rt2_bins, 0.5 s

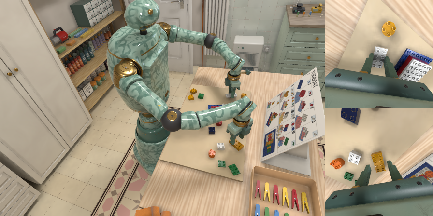R 595 -237 60, 0 1 -100, 60 80 1, 47. L 530 108 45, 0 0 -100, 37 -93 0, 30. Base. Camera 559 -859 834, -34 65 -68, 93 36 -13

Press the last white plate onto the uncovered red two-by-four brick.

0 128 128 128 128 128 128 145 92 52 149 127 127 104 255 128 128 128
